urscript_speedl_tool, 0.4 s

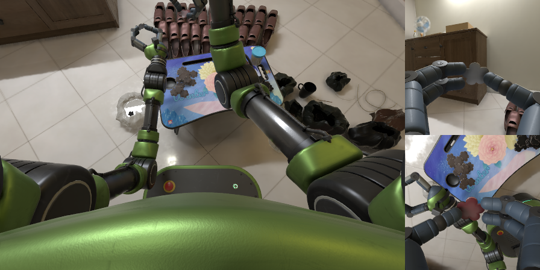R -51 375 545, 0 100 0, 87 0 -49, 24, tips 0 -22 129, 12 19 131, -12 19 131. L -247 497 648, -54 -36 76, 78 11 61, 22, tips 0 23 129, 12 -16 131, -12 -17 131. Camera 1000, 0 93 36, 100 0 0

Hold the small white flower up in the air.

speedl(in_tool([-0.059, -0.044, -0.025, -0.01, -0.01, 0.07]), a=5) # right
rq_move(236) # right
set_thumb([0.000, 0.000, 0.000]) # right
set_index([0.000, 0.000, 0.000]) # right
set_middle([0.000, 0.000, 0.000]) # right
speedl(in_tool([0.105, 0.003, -0.020, 0.11, 0.70, 0.07]), a=5) # left
rq_move(240) # left
set_thumb([0.000, 0.000, 0.000]) # left
set_index([0.000, 0.000, 0.000]) # left
set_middle([0.000, 0.000, 0.000]) # left
